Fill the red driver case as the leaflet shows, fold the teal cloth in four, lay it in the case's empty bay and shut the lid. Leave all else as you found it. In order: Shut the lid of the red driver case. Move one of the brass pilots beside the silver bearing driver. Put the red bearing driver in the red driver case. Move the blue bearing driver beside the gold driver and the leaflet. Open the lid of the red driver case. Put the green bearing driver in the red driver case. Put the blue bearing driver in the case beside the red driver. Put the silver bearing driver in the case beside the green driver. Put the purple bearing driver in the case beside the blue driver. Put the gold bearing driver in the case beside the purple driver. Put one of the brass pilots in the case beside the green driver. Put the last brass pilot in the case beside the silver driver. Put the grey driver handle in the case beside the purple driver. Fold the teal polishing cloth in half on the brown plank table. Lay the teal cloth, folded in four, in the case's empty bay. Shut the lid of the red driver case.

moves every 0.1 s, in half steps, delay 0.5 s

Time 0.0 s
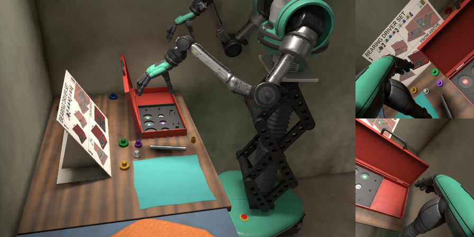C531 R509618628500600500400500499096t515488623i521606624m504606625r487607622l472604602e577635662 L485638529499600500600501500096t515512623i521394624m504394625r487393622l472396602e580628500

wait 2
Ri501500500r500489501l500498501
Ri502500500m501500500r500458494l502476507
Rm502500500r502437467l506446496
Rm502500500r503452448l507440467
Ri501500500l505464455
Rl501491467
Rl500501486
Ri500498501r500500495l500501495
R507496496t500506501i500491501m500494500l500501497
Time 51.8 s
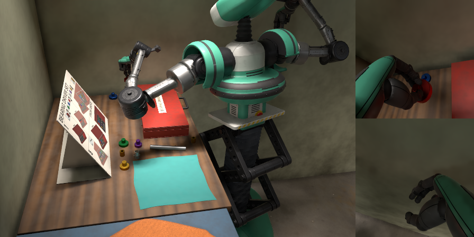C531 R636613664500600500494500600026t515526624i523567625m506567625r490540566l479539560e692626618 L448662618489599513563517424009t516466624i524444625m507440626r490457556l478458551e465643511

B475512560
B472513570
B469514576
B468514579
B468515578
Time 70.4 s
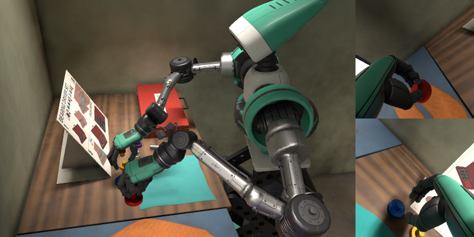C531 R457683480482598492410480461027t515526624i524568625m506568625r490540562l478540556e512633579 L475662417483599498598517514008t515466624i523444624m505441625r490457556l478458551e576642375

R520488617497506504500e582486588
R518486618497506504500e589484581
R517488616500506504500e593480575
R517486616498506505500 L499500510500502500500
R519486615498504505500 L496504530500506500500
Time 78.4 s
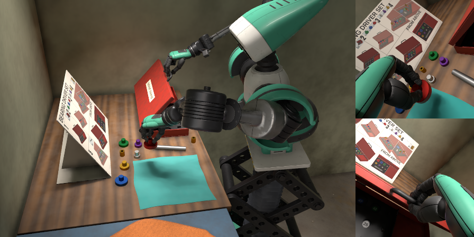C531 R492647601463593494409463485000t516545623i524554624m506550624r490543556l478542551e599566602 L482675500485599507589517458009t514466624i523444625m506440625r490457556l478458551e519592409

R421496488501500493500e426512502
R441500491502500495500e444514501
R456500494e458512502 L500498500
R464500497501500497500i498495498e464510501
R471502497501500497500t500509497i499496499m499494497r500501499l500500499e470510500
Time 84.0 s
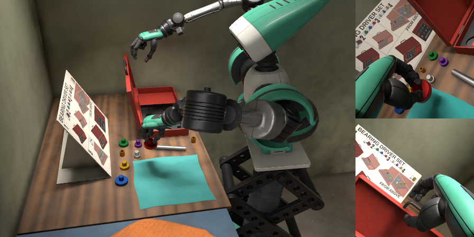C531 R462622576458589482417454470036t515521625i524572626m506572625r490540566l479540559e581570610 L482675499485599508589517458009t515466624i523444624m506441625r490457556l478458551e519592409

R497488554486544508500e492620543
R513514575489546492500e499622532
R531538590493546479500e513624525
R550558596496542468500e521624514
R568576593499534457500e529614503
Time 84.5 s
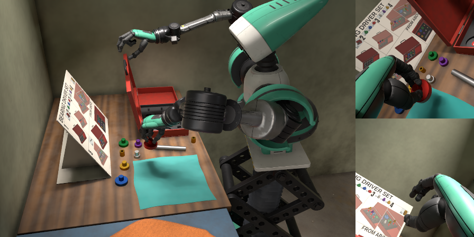C531 R450611565429566476434426488036t515521625i524572626m506572625r490540566l479540559e573593624 L482675499485599508589517458009t515466624i523444624m506441625r490457556l478458551e519592409

R586584588500526450500e540600494
R601592577501518443500e546588489
R609588564501508443500e550576484 Lt499483494i499504499
R609580550500500445500e549566480
R608572539498496451500e548556479
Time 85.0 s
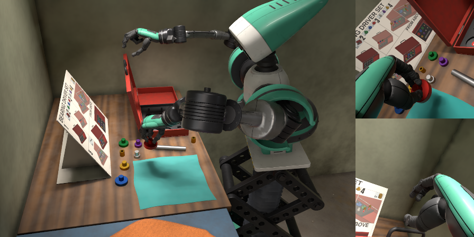C531 R457619586434575498426436520036t515521625i524572626m506572625r490540566l479540559e577624629 L482675500485599508589517458009t515466624i523444624m506441625r490457556l478458551e519592409

R599558528498494458500e542546477
R587546519499492464500e537534480
R572534511498492471500e530522484
R552524508499494478500
R531514506500496487500
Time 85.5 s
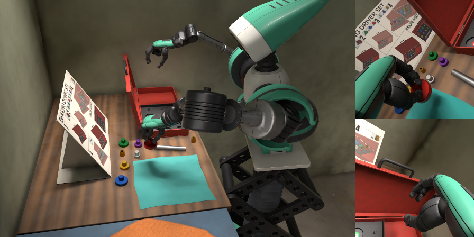C531 R484642603474597502407474528036t515521625i524572626m506572625r490540566l479540559e589644624 L482675500485599508589517458009t515466624i523444624m506441625r490457556l478458551e519592409

R513504502
hold
hold
hold
hold
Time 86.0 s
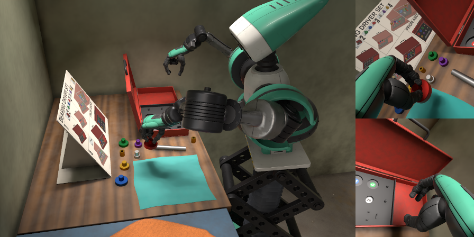C531 R504652607499600500402499522036t515521625i524572626m506572625r490540566l479540559e597651620 L482675500485599508589517458009t514466624i523444624m506441625r490457556l478458551e519592409

L497498495498498501500
L490496482
L483494468500496500500
L477490453500494500500e526494468
L469486439500492500500e535488460
L465484423500490500500e547486452
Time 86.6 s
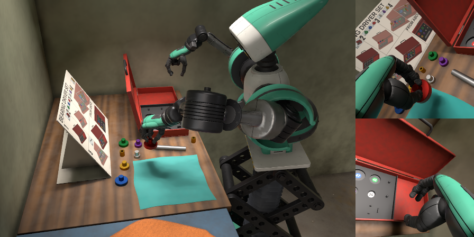C531 R504652607500600500402500522036t515521625i524572626m506572625r490540566l479540559e597651620 L482675499485599507589517458009t514466624i523444624m506441625r490457556l478458551e519592409

L462478409500486500500e556488444
L463474397500486500500e566490441
L466470391500484500500e572492443
L472472390500484500500e573496447
L479472391498484501500e575502450
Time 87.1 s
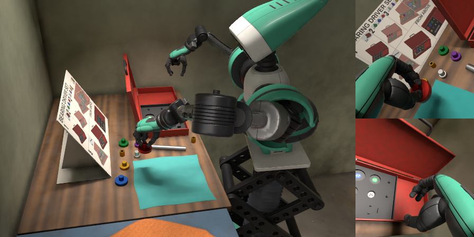C531 R504652607500600500402500522036t515521625i524572626m506572625r490540566l479540559e597651620 L476672487484599506591517463009t514466624i523444624m506441625r490457556l478458551e527590401

L485472392498484501500e575506455
L492474397497486499500e572512461
L499476405499486498500e570522462
L503482414499488498500e564528467
L508488423498488501500e560532472
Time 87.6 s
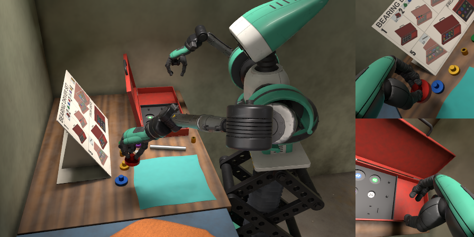C531 R504652607500600500402500522036t515521625i524572626m506572625r490540566l479540559e597651620 L468666463483598505595518474009t514466624i523444624m506441625r490457556l478458551e541589389

L509492433497490499500e551532477
L512496446497492499500e542530482
L512500455497494499500e536522487
L513506461e534516491
L518516474499500498500e527520492
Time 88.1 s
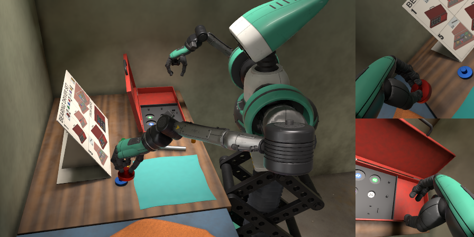C531 R504652607500600500402500522036t515521625i524572626m506572625r490540566l479540559e597651620 L468661438483598504597518486009t514466624i523444624m506441625r490457556l478458551e562596377

L519528506500510500500e515544490
L515532540500520500500e495580487
L509526563499526498500e475598491
L503512569499526498500e466592496
L504510571500526500500e465572503
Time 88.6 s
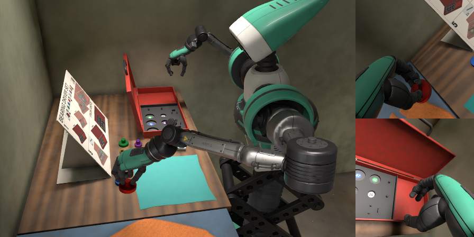C531 R504652607500600500402500522036t515521625i524572626m506572625r490540566l479540559e597651620 L470661428483598502598518489009t514466624i523444624m506441625r490457556l478458551e570601375

L504502571501526502500e464556508
L505500568500524500500e462542509
L506498561500522500500e462534514
L504498554500522500500e467524511
L505498547500518500500e473518508
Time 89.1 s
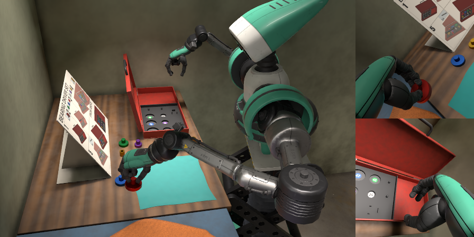C531 R504652607500600500402500522036t515521625i524572626m506572625r490540566l479540559e597651620 L473667439484599505595517472009t514466624i523444624m506441625r490457556l478458551e568619372

L505496538500514500500e475514509
L505496529502512499500e481508508
L503498519502508499500
hold
L501498502
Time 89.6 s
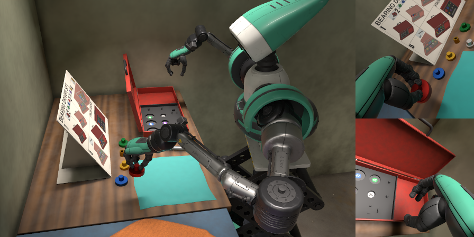C531 R504652607500600500402500522036t515521625i524572626m506572625r490540566l479540559e597651620 L474667456485599508586517452009t514466624i523444624m506441625r490457556l478458551e558631375

hold
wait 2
L503502519501502502500
L509504541
L515508574500504500500
L518510597498504501500
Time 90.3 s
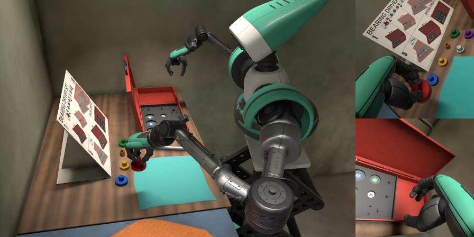C531 R504652607500600500402500522036t515521625i524572626m506572625r490540566l479540559e597651620 L475667460486599509583517447009t514466624i523444624m506441625r490457556l478458551e555632376

L523512613498506501500
L523512615500504500500e420556571
L523512615500504500500e423548580
L521512614500504500500
L522510616500506500500
L523512615500506500500
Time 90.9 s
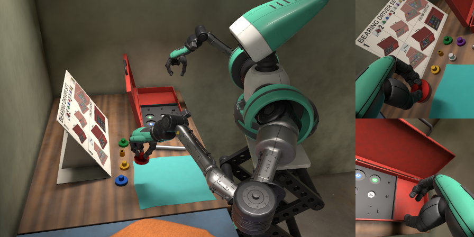C531 R504652607500600500402500522036t515521625i524572626m506572625r490540566l479540559e597651620 L478669476485598510582518445009t514466624i523444624m506441625r490457556l478458551e542643385

L521512614501506502500
L517514611501506502500
L511516603e465512592
L502518597501504502500
L492520591501504502500
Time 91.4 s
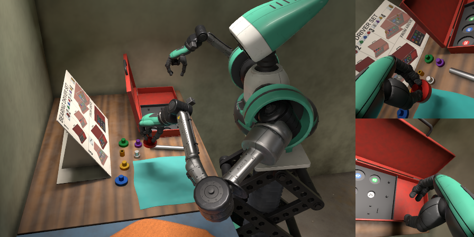C531 R504652607500600500402500522036t515521625i524572626m506572625r490540566l479540559e597651620 L482672502486599510580517442009t514466624i523444624m506441625r490457556l478458551e527652402

L485522590
L480526588500504500500
L475526584
L479524570
L483516552503502501500
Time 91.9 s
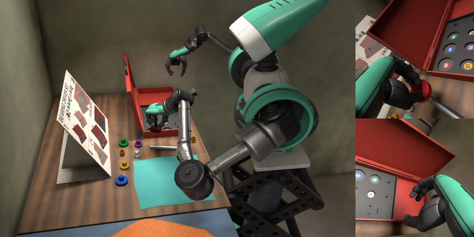C531 R504652607500600500402500522036t515521625i524572626m506572625r490540566l479540559e597651620 L486676531486598510577517438009t514466624i523444624m506441625r490457556l478458551e516658431

L489508526
L495502507e496494502
hold
hold
hold
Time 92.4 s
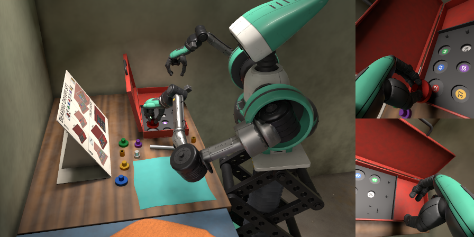C531 R504652607500600500402500522036t515521625i524572626m506572625r490540566l479540559e597651620 L481682550487599510575517437009t514466624i523444624m506441625r490457556l478458551e515658446

hold
hold
L499498498
hold
hold
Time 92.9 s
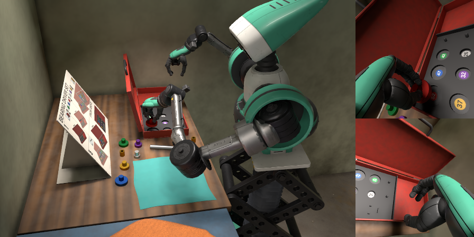C531 R504652607500600500402500522036t515521625i524572626m506572625r490540566l479540559e597651620 L480683554486598511575518436009t514466624i523444624m506441625r490457556l478458551e514658449

hold
L505512504
L511526508
L510538506
L505540502
L502538499
L500530500
L500518500
hold
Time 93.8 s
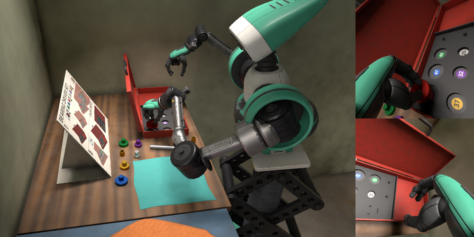C531 R504652607500600500402500522036t515521625i524572626m506572625r490540566l479540559e597651620 L481686555486598511575518436009t514466624i523444624m506441625r490457556l478458551e515659449

hold
hold
Lt499491497i499502499m500507497
L500496500t499500500i500501500m500501500
Lt500501500i500499500m500499500
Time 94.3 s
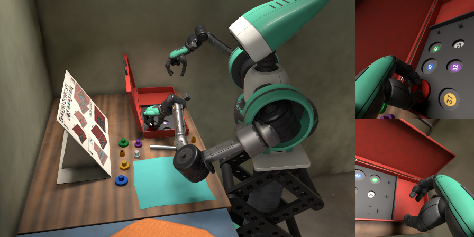C531 R504652607500600500402500522036t515521625i524572626m506572625r490540566l479540559e597651620 L481694555486598511575518436009t514466624i523444624m506441625r490457556l478458551e517662449

L500492500t500501500i500498500m500498500
L500478500t500501500i500497500
L504462498t500502500i500497500m500498500
L520450491t501508500i500490501m500492500r500502503l500501503
L545450482499500498500t501502500i500495500m500498499r500503504e492488489
L572468470496500497500t501505500i500492500m500494499r500502507l501502506
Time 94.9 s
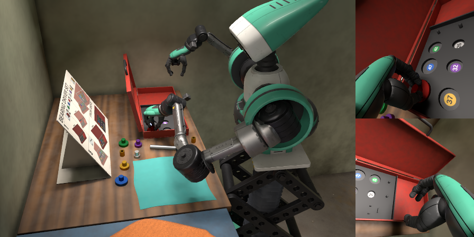C531 R504652607500600500402500522036t515521625i524572626m506572625r490540566l479540559e597651620 L481694555486598511575518436013t514468624i523443625m506439626r490457556l478458551e517662449

L584490457495500496500t500505500i500493500m500495500l500501503
L569506435494500494500r500500504l500500503
L534508416493500492500l500500502
L486504407493500492500r500500502e505492417
L450502409493500492500
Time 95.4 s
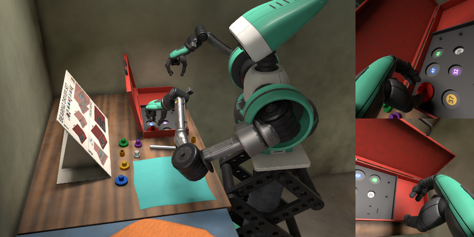C531 R504652607500600500402500522036t515521625i524572626m506572625r490540566l479540559e597651620 L487684553487598511575517436024t515473624i523435625m506434625r490459559l478459554e516660447

L426500415494500494500r500500501l501500501
L420502423494500494500
L409502440494500494500
L398502460495500496500l500501501
L395504491497500495500
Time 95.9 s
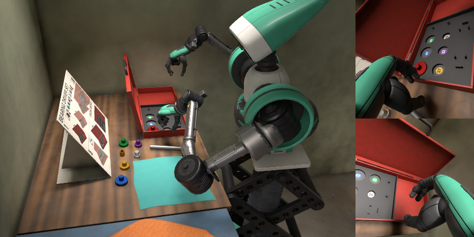C531 R504652607500600500402500522036t515521625i524572626m506572625r490540566l479540559e597651620 L495684534491599507576511436035t515478624i523428625m506428625r490460565l478460558e518661430

L396506518497500495500e468476547
L402506542495500496500e466474571
L410506551496500497500e469474581
L431506549
L453504535500500500500
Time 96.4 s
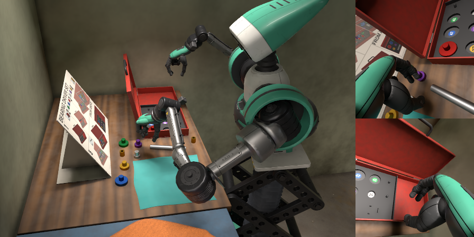C531 R504652607500600500402500522036t515521625i524572626m506572625r490540566l479540559e597651620 L473685519496600503576505435036t515479624i523428625m506428625r490460566l479461560e517656423

L476502518
hold
hold
hold
hold
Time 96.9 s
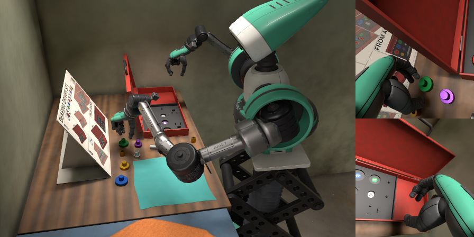C531 R504652608500600500402500522036t515521625i524572626m506572625r490540566l479540559e597651620 L452687529500600500576500435036t515479624i523428625m506428625r490460566l479461560e511650439

L503518501
L504536503t500498500i500502500m501503500
L505548502t500492500i500508500m501508500
L504542503t500489500i500511500m500512500
L503528501t500489500i500512500m500511500
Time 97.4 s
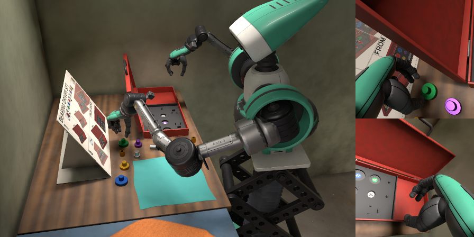C531 R504652607500600500402500522036t515521625i524572626m506572625r490540566l479540559e597651620 L450687530500600500576500435036t515479624i523428625m506428625r490460566l479461560e510650441

L503510501498500501500t500492500i500505500m500506500
Lt500502500i500503500m500501500
Lt501495498i500503499m500504498r500500499l500499499
L500500500t502487495i499506497m499508496r500500497l501500497
Lt502481493i498508497m499509495l501500497
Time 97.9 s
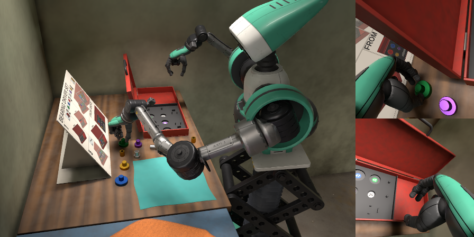C531 R504652607500600500402500522036t515521625i524572626m506572625r490540566l479540559e597651620 L451696531500600500576500435017t515470624i523437625m506438626r490460566l479461560e512654441

Lt501485495i499506498m499507497r500500497l501500497
Lt501489497m500506498r500500497l501500497
Lr500500497
L500490500r500500497l500500498
L500472500r500499497l500500498
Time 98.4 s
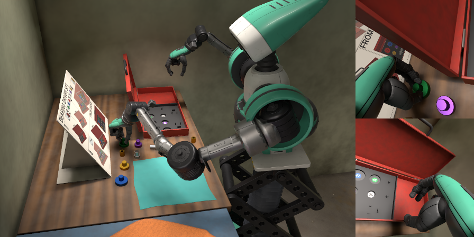C531 R504652607500600500402500522036t515521625i524572626m506572625r490540566l479540559e597651620 L451696531500600500576500435010t515467624i524441625m506442625r490460564l479461558e512654441

L501448497
L504428491r500499498l500499498
L518428474500506500500
L540446451502518499500e501486436
L564468445499526498500t501486496i498507498m500507497r499499499l500499499
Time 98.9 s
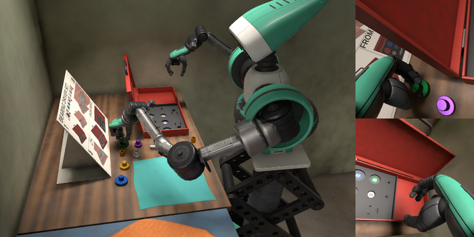C531 R504652607500600500402500522036t515521625i524572626m506572625r490540566l479540559e597651620 L451696531500600500576500435010t515467624i524441625m506442625r490460560l479461554e512654441

L584484461499532498500t501484494i498508497m500508496
L599492490499534498500t501482494i498509497m499509496r499499499l500499500
L607494508499534498500m499509496r500498499l500499500
L609494516499532498500t501483494
L608496519501530497500
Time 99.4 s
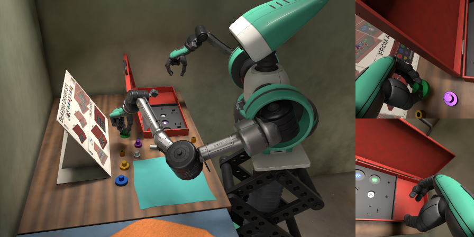C531 R504652608500600500402500522036t515521625i524572626m506572625r490540566l479540559e597651620 L456681524499600500571501430010t515467624i524441625m506442625r490459557l479460552e512649430

L595498517501526497500
L573498513499520498500
L543498508499512498500e499496498
L520498503
L504498500
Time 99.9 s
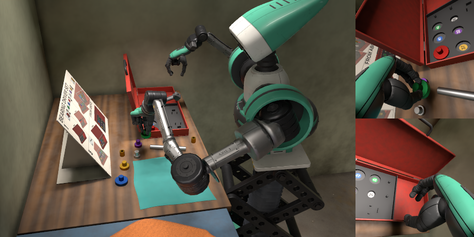C531 R504652607500600500402500522036t515521625i524572626m506572625r490540566l479540559e597651620 L478678523499600500552500414010t515466624i524441625m506442625r490457556l478458551e515652423

hold
hold
B500497500
B499489498
B498478495
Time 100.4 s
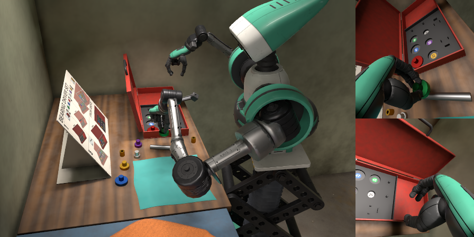C531 R504652607500600500402500522036t515521625i524572626m506572625r490540566l479540559e597650620 L493678525500600500538500408010t515466624i524441625m506442625r490457556l478458551e516653422

B496467493
Lt500486495i499508497m500507496 B496458491
Lt500489497i499506498m500506498 B495452490
B495450489
Lm500506497 B495453490
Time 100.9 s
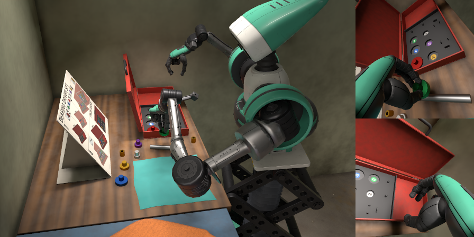C531 R505652611500600501402500522036t515521625i524572626m506572625r490540566l479540559e598651624 L494678529500600500538500408010t515466624i524441625m506442625r490457556l478458551e516653427

Lt501488496 B496459491
B497467493
B498478495
hold
hold
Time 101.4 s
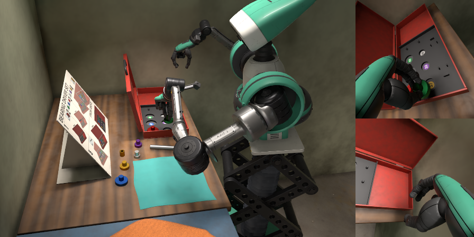C531 R512652638500600500403500525036t515521625i524572626m506572625r490540566l479540559e605651646 L498678556500600500535500406010t514467624i524441625m506442626r490457556l478458551e517653452

hold
hold
hold
hold
hold
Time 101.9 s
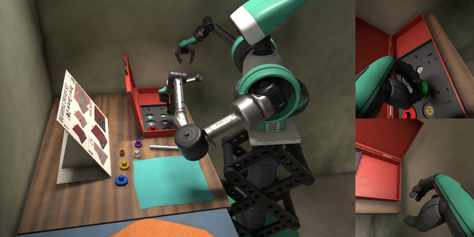C531 R516652648500600500404500527036t515521625i524572626m506572625r490540566l479540559e609651656 L500678567500600500533500406010t514467624i524441625m506442625r490457556l478458551e517653463

hold
L485502510
L468506524
L442510545
L425514559t502487496m500507497
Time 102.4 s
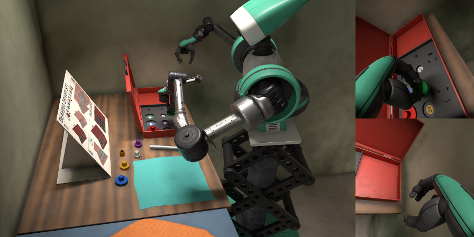C531 R516652648500600500404500527036t515521625i524572626m506572625r490540566l479540559e608651656 L500678567500600500533500406010t514467624i524441625m506442625r490457556l478458551e517653462

L415516566t502485495i498508497m500508497
L416516564t502483494
L432512551i498509497m499509496
L452508537
L476504518t502483494
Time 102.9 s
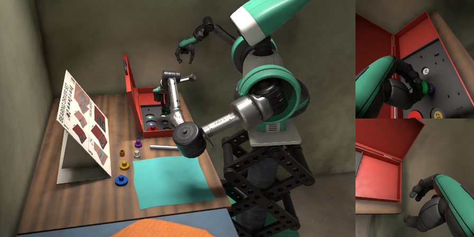C531 R516652648500600500404500527036t515521625i524572626m506572625r490540566l479540559e608651656 L490680574501600500533499406010t514466624i524441625m506442625r490457556l478458551e514652471

L492500507
Lt501486495i499508497m500507496
L500498500t501489497i499506498m500506498
hold
L498508501
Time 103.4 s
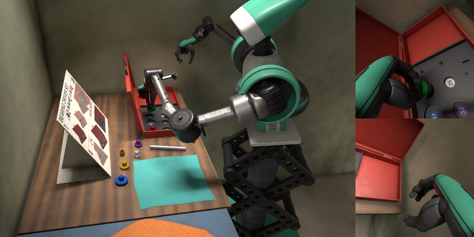C531 R515652648500600500404500527036t515521625i524572626m506572625r490540566l479540559e608651656 L476683585501600499533499406010t515466624i523441625m506442625r490457556l478458551e512649484

L498524501t501488496m500506497
L498538501
L498544501
L498540501
L500534500
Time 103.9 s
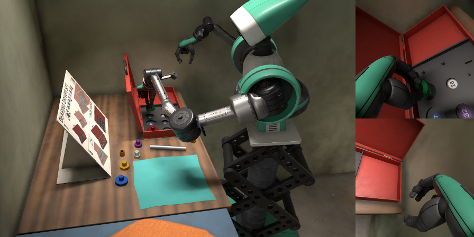C531 R516652648500600500404500527036t515521625i524572626m506572625r490540566l479540559e608651656 L475683586500600500534500406010t514467624i523441625m506442626r490457556l478458551e512649485

L500522500
L500510500
hold
L500500500
hold
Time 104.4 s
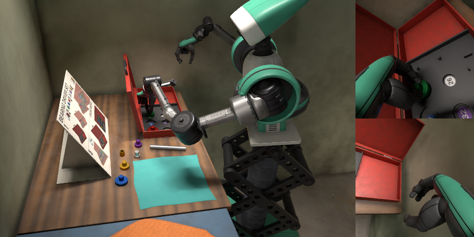C531 R515652648500600500404500527036t515521625i524572626m506572625r490540566l479540559e608651656 L475693586500600500533500406010t515467624i523441625m506442625r490457556l478458551e514653486

hold
hold
hold
L501500502
hold
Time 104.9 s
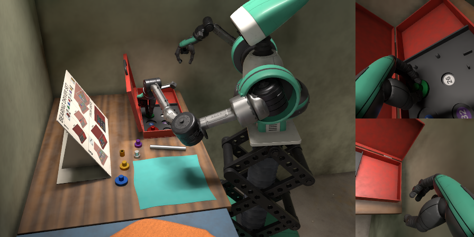C531 R516652648500600500404500527036t515521625i524572626m506572625r490540566l479540559e608651656 L474694586500600500534500406010t515467624i523441625m506442625r490457556l478458551e515654486

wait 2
Lt501494498i499503499m500503499
L500498500t500499500i500501500m500501500
L500496500t500501500i500499500m500499500
L500492500t500501500i500498500m500498500
L502478499t500501500i500497500m500497500
L503460496t500502500i500497500m500497500e490482494
L508448486500494500500t500508500i500492500m500491500r500502504l500501503e489480479
L521450471500488500500t500502500i500498500m500497500r500501503
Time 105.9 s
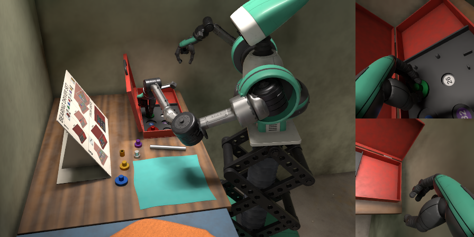C531 R516652648500600500404500527036t515521625i524572626m506572625r490540566l479540559e608651656 L474694586500600500534500406013t514469624i524441625m506441626r490457556l478458551e515654486

L539468450500476500500t501505500i500494500m500493500r500502506l501502505
L550488432500466500500t501504500i500494500m500494500r500501504l501501503
L556502419500462500500r500500504l500500503
L553506412499460498500r500500502l500500502
L541506403499462498500r500500502
